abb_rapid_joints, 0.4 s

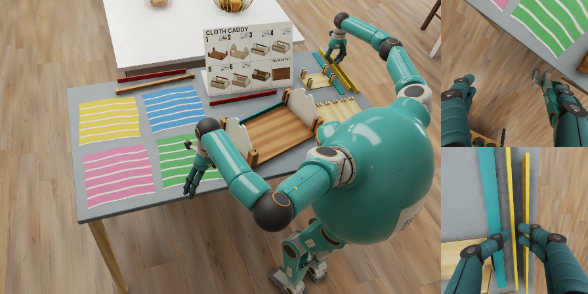R joints 76 61 -73 41 88 -85 107, 547 -534 910, -5 -13 -99, -35 -93 14, 12, tips 0 -15 146, 12 14 147, -12 14 147. L joints 77 127 -69 120 112 -85 113, 261 497 1076, 2 2 -100, 19 -98 -2, 126, tips 0 75 145, 12 -74 147, -12 -74 147. Torso joints 488. Base. Camera -293 929 2090, 48 -42 -77, -62 -79 5
T_ROB_R: MoveAbsJ [76.4,61.4,-72.9,40.9,88.2,-84.8,106.7], vmax, fine, tool0;
T_ROB_R: g_MoveTo 11.9;
T_ROB_R: Set_thumb [0.0,-15.3,145.5];
T_ROB_R: Set_index [11.5,13.7,146.6];
T_ROB_R: Set_middle [-11.5,13.6,146.7];
T_ROB_L: MoveAbsJ [77.3,126.5,-69.3,119.6,111.8,-84.8,113.4], vmax, fine, tool0;
T_ROB_L: g_MoveTo 126.1;
T_ROB_L: Set_thumb [0.0,75.2,145.2];
T_ROB_L: Set_index [11.5,-74.1,146.5];
T_ROB_L: Set_middle [-11.5,-74.1,146.5];
Set_torso [487.8];
Set_base [0.0,0.0,0.0];

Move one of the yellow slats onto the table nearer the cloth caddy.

T_ROB_R: MoveAbsJ [75.8,61.0,-72.8,40.5,88.1,-84.1,106.6], vmax, fine, tool0;
T_ROB_R: g_MoveTo 12.4;
T_ROB_R: Set_thumb [0.0,-15.6,145.4];
T_ROB_R: Set_index [11.5,14.1,146.7];
T_ROB_R: Set_middle [-11.5,13.7,146.7];
T_ROB_L: Set_thumb [0.0,75.5,145.1];
Set_base [0.0,0.2,0.0];
